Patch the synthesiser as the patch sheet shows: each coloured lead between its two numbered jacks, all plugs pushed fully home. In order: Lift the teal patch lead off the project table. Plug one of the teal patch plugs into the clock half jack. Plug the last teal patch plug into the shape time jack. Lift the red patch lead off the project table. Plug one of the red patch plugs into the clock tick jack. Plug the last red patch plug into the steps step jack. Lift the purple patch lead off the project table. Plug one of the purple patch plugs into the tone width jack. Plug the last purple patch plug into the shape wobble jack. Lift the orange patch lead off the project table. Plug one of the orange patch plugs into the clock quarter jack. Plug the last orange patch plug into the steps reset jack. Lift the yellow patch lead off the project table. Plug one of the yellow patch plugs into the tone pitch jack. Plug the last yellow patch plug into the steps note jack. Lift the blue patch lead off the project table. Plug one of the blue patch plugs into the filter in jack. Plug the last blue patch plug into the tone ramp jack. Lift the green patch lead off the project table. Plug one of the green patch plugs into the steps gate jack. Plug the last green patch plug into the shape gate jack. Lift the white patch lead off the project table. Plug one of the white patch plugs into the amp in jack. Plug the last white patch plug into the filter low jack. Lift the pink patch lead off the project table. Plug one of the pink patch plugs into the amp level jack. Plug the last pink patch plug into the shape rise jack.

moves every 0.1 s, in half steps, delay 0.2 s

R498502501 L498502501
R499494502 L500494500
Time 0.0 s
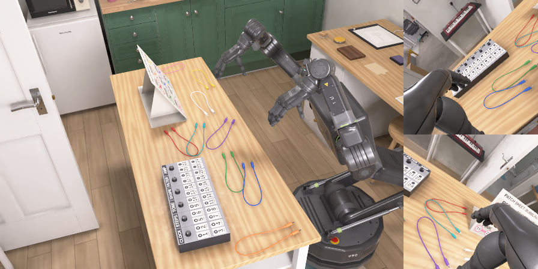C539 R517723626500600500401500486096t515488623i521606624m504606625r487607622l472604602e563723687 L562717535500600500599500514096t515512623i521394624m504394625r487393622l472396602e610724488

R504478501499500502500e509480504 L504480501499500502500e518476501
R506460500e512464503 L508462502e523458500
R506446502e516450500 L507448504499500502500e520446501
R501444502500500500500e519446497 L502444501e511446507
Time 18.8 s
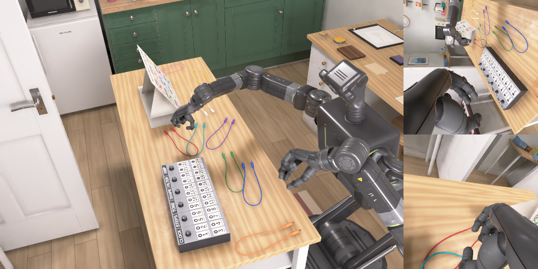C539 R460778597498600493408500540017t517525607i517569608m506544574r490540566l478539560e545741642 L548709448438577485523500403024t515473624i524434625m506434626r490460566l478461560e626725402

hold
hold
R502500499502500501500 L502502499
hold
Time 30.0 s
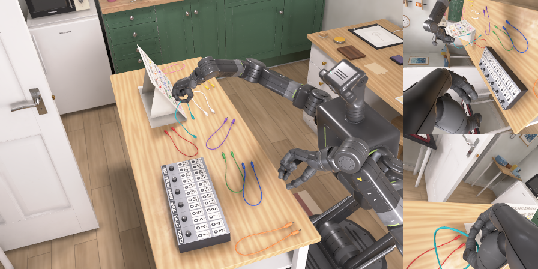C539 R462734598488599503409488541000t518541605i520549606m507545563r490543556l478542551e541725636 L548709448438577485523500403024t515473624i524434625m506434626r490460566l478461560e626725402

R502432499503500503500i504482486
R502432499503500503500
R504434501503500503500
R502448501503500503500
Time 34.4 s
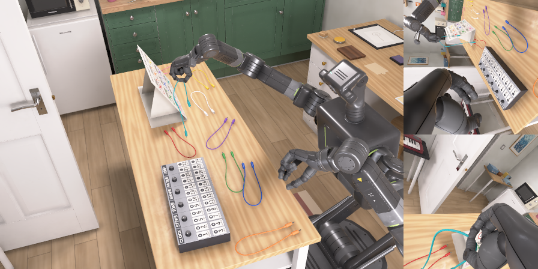C539 R462711598484599507410483540000t518541606i520549606m507545563r490543556l478542551e539715628 L548709448438577485523500403024t515473624i524434625m506434626r490460566l478461560e626725402

hold
hold
hold
hold
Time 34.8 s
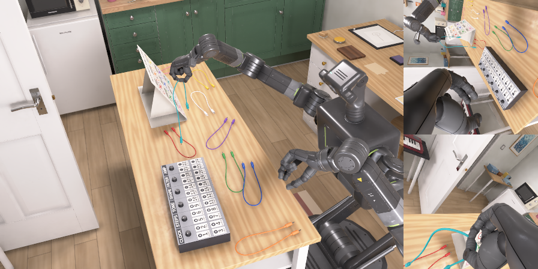C539 R462711598484599507410483540000t518541606i520549606m507545563r490543556l478542551e539715628 L548709448438577485523500403024t515473624i524434625m506434626r490460566l478461560e626725402

hold
hold
hold
hold
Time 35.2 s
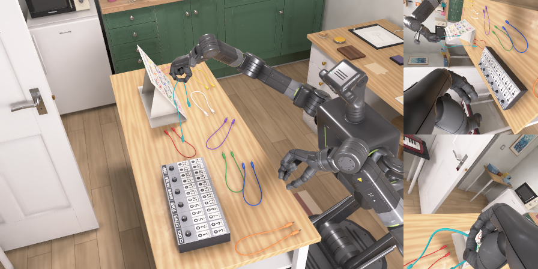C539 R462711598484599507410483540000t518541606i520549606m507545563r490543556l478542551e539715628 L548709448438577485523500403024t515473624i524434625m506434626r490460566l478461560e626725402

hold
hold
hold
hold
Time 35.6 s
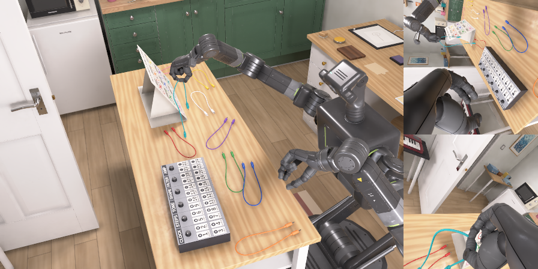C539 R462711598484599507410483540000t518541606i520549606m507545563r490543556l478542551e539715628 L548709448438577485523500403024t515473624i524434625m506434626r490460566l478461560e626725402

hold
hold
hold
hold
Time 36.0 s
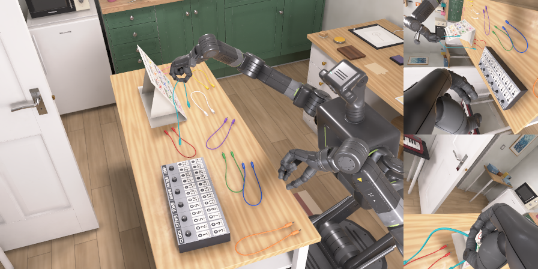C539 R462711598484599507410483540000t518541606i520549606m507545563r490543556l478542551e539715628 L548709448438577485523500403024t515473624i524434625m506434626r490460566l478461560e626725402

hold
hold
hold
hold
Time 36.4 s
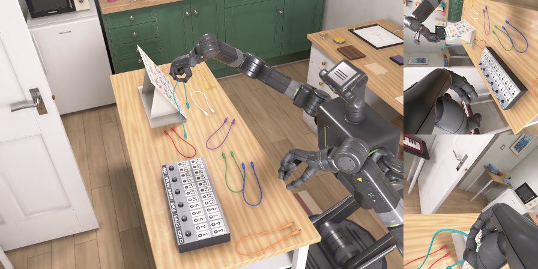C539 R462711598484599507410483540000t518541606i520549606m507545563r490543556l478542551e539715628 L548709448438577485523500403024t515473624i524434625m506434626r490460566l478461560e626725402

hold
hold
hold
hold
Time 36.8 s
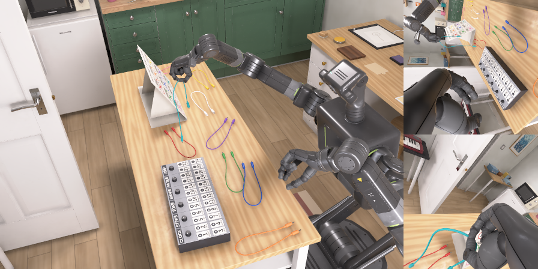C539 R462711598484599507410483540000t518541606i520549606m507545563r490543556l478542551e539715628 L548709448438577485523500403024t515473624i524434625m506434626r490460566l478461560e626725402

hold
hold
hold
hold
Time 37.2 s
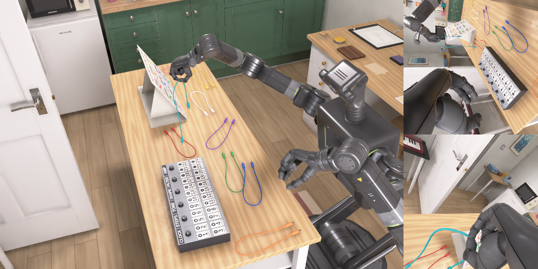C539 R462711598484599507410483540000t518541606i520549606m507545563r490543556l478542551e539715628 L548709448438577485523500403024t515473624i524434625m506434626r490460566l478461560e626725402

hold
hold
hold
hold
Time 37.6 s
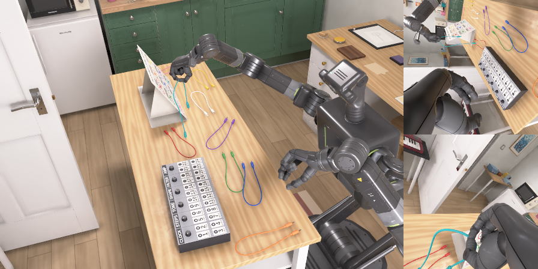C539 R462711598484599507410483540000t518541606i520549606m507545563r490543556l478542551e539715628 L548709448438577485523500403024t515473624i524434625m506434626r490460566l478461560e626725402

hold
hold
hold
hold
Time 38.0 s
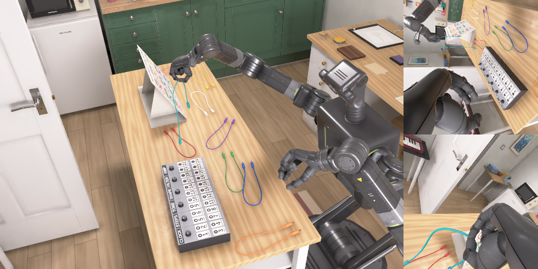C539 R462711598484599507410483540000t518541606i520549606m507545563r490543556l478542551e539715628 L548709448438577485523500403024t515473624i524434625m506434626r490460566l478461560e626725402

hold
hold
hold
hold
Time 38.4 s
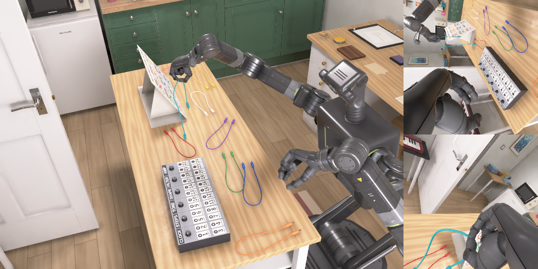C539 R462711598484599507410483540000t518541606i520549606m507545563r490543556l478542551e539715628 L548709448438577485523500403024t515473624i524434625m506434626r490460566l478461560e626725402

hold
hold
hold
hold
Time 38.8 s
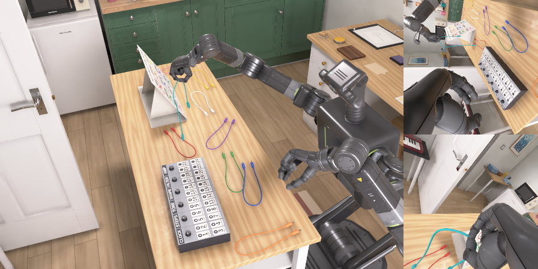C539 R462711598484599507410483540000t518541606i520549606m507545563r490543556l478542551e539715628 L548709448438577485523500403024t515473624i524434625m506434626r490460566l478461560e626725402

hold
hold
R505500497
R519492487500496500500e508490502
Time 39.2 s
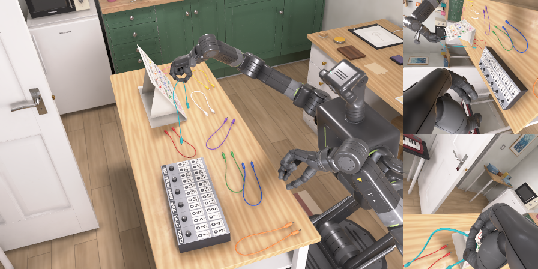C539 R462711598484599507410483540000t518541606i520549606m507545563r490543556l478542551e539715628 L548709448438577485523500403024t515473624i524434625m506434626r490460566l478461560e626725402

R538484472500492500500
R557472457501488498500
R566468447499484496500
R569468440499482496500e509472492
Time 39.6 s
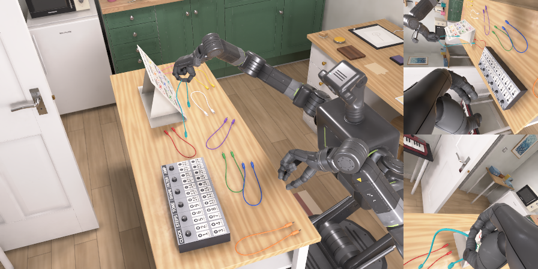C539 R467709594484599507408483536000t518541606i520549606m507545563r490543556l478542551e540714629 L548709448438577485523500403024t515473624i524434625m506434626r490460566l478461560e626725402

R569470438499482496500e519456493
R568472435501482496500e527444494
R567474433499480496500e530440490 L502502501
R564478428499480496500e526446485
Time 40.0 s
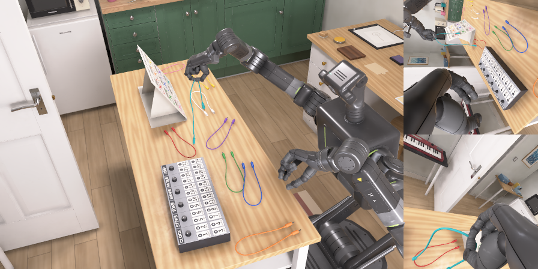C539 R481703582486599505404485525000t518541606i520549606m507545563r490543556l478542551e542708628 L548709448438577485523500403024t515473624i524434625m506434626r490460566l478461560e626725402

R560482428499480496500
R557486423499480496500
R554490420499480496500e497474463 L500502500
R549496417499480496500e507464464
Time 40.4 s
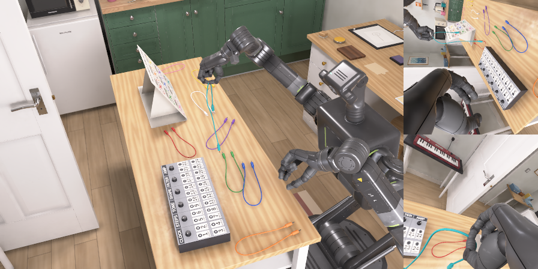C539 R494698567488599503401488511000t518541606i520549606m507545563r490543556l478542551e547698625 L548709448438577485523500403024t515473624i524434625m506434626r490460566l478461560e626725402

R545498415499478496500e506464460 L502502501
R540502416499478496500e497474455 L504502501500502500500
R537508413499478496500e491482449
R530514411499480496500
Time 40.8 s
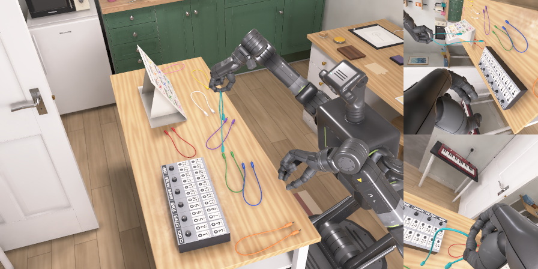C539 R504697549491600502401491496000t518541606i520549606m507545563r490543556l478542551e548692618 L548709448438577485523500403024t515473624i524434625m506434626r490460566l478461560e626725402

R526518410499480496500
R521522410499480496500 L501500502
R517526411499478496500
R512530412499480496500e487500441 L501502502
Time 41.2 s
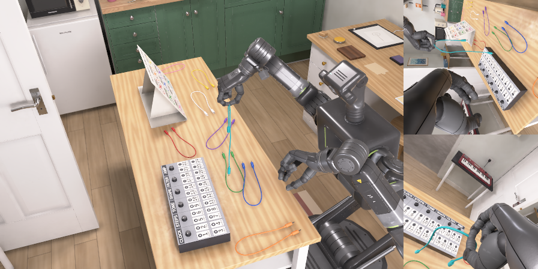C539 R511700528494600501402494479000t518541606i520549606m507545563r490543556l478542551e544689604 L548709448438577486522500403024t515473624i524434625m506434626r490460566l478461560e626725402

R508532413497480495500e487502440
R502534413497480495500e486506437
R497540413499480498500
R495542415499482498500
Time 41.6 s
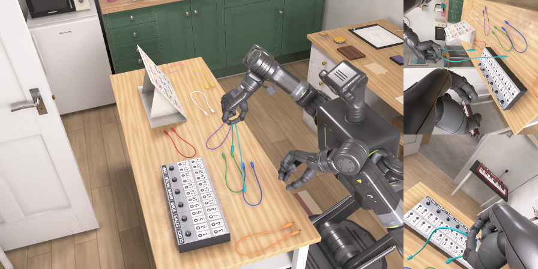C539 R513707509498600500406498465000t518541606i520549606m507545563r490543556l478542551e541690591 L548709447438577486523500403024t515473624i524434625m506434626r490460566l478461560e626725402

R495540421499484498500
R494532438499488498500
R497524455498490499500
R500512479
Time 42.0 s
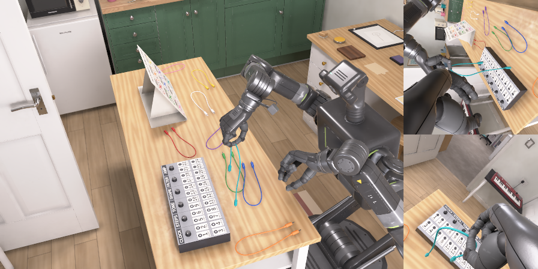C539 R512714493500600500411500455000t518541606i520549606m507545563r490543556l478542551e539693580 L548709447438577486523500403024t515473624i524434625m506434626r490460566l478461560e626725402

hold
hold
hold
hold
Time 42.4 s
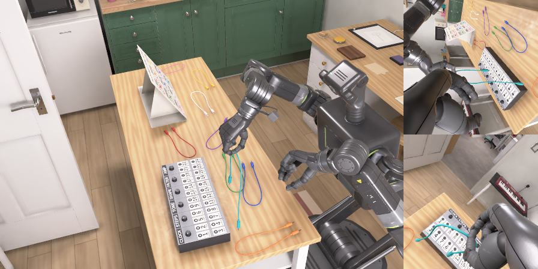C539 R512716489500600500412500452000t518541606i520549606m507545563r490543556l478542551e538695576 L548709448438577486522500403024t515473624i524434625m506434626r490460566l478461560e626725402

hold
L503502505
R501500504 L505500506
L505500506
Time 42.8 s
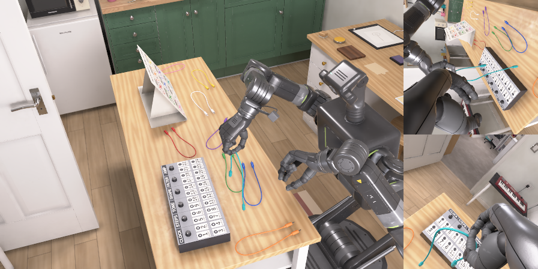C539 R512716489500600500412500452000t518541606i520549606m507545563r490543556l478542551e538695576 L548709448438577486522500403024t515473624i524434625m506434626r490460566l478461560e626725402

hold
hold
hold
hold
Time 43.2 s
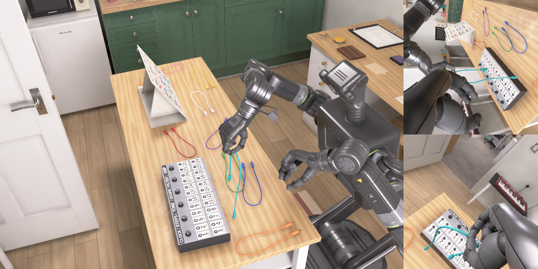C539 R511716489500600500412500452000t518541606i520549606m507545563r490543556l478542551e538695576 L548709448438577486523500403024t515473624i524434625m506434626r490460566l478461560e626725402

hold
hold
hold
hold
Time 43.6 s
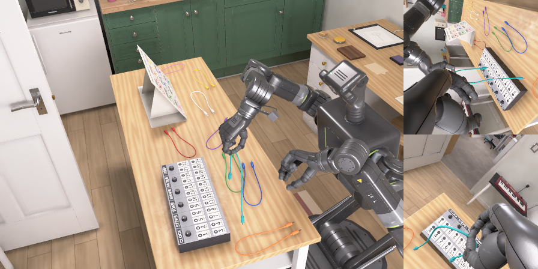C539 R511716489500600500412500452000t518541606i520549606m507545563r490543556l478542551e538695576 L548709448438577486523500403024t515473624i524434625m506434626r490460566l478461560e626725402

hold
hold
hold
hold
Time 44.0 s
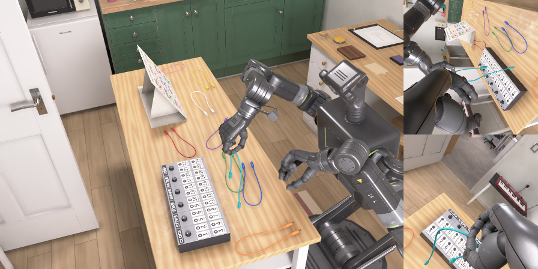C539 R511716489500600500412500452000t518541606i520549606m507545563r490543556l478542551e538695576 L548709448438577486523500403024t515473624i524434625m506434626r490460566l478461560e626725402

hold
hold
hold
hold
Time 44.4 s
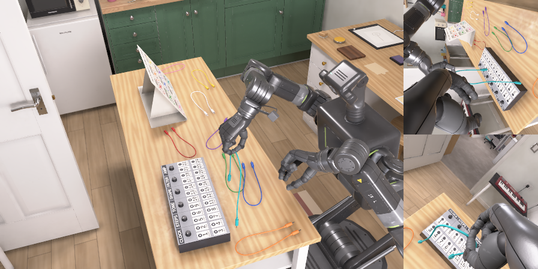C539 R511716489500600500412500452000t518541606i520549606m507545563r490543556l478542551e538695576 L548709448438577486523500403024t515473624i524434625m506434626r490460566l478461560e626725402

hold
R503512505 L498520512499502502500
R503524505 L493544523499504504500
R501530504500498500500e496504505 L488566532499506504500
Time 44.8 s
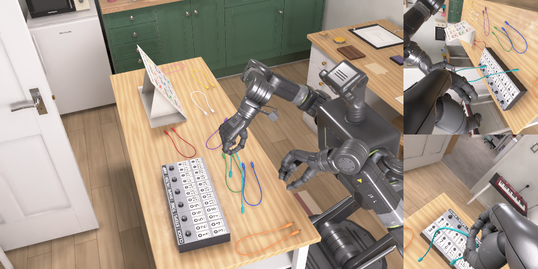C539 R511716489500600499412500452000t518541606i520549606m507545563r490543556l478542551e538695576 L548709448437577486522500403024t515473624i524434625m506434626r490460566l478461560e626725402

R499526504 L486578540499508504500
R501518504 L485584541501510504500
R501512502 L485584541501510504500
R501508502 L485584541500510506500
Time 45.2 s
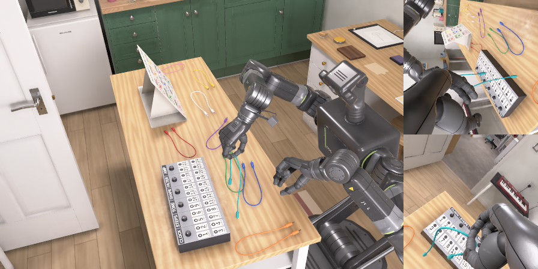C539 R511721489500600500413500452000t518541606i520549606m507545563r490543556l478542551e537696578 L545723455435575488518500402024t515473624i524434625m506434626r490460566l478461560e628730401

R501508504 L485584541500508506500e505524497
R501508504 L485584541500508506500e502520499
R501510502 L485584541499510504500
R499510502 L485586541499510504500
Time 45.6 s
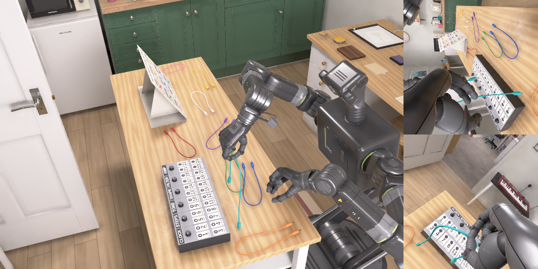C539 R511723489500600500413500452000t518541606i520549606m507545563r490543556l478542551e537697578 L541741463431572492512501401024t515473624i524434625m506434626r490460566l478461560e629737400

R499508502 L485584541500508506500
R499508504 L485584541500508506500
R501508504 L485584541501510504500
R501508504 L485582541501510504500
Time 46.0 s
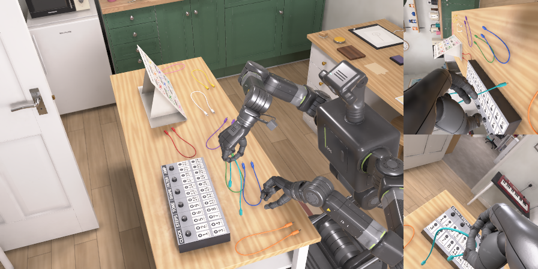C539 R511724489500600500413500451000t518541606i520549606m507545563r490543556l478542551e536698578 L537758471428570496505500400024t515473624i524434625m506434626r490460566l478461560e627743400

R501508502 L486582540498508506500e474528509
R499506502 L490564532499506504500
R501504502 L493546523499504504500
R501502502 L498524514
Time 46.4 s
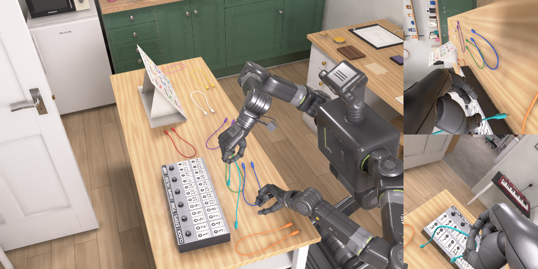C539 R511726489500600500412500452000t518541606i520549606m507545563r490543556l478542551e536699579 L533775479426568501499500400024t515473624i524434625m506434626r490460566l478461560e622750401

L500510506
hold
hold
hold
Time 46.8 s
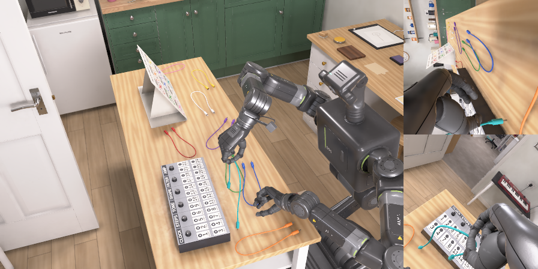C539 R510726489500600500413500452000t518541606i520549606m507545563r490543556l478542551e536699578 L533779481425567501498500400024t515473624i524434625m506434626r490460566l478461560e620752402

hold
L501500502
hold
hold
